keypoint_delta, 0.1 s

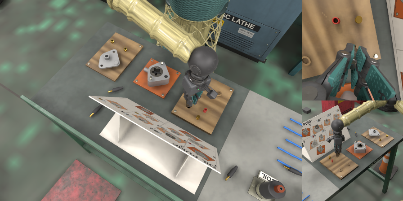R 155 740 381, 1 100 -2, -91 0 -42, 7. Camera 824, 0 89 45, 100 0 0

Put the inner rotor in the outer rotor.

R473479530493500498504500507
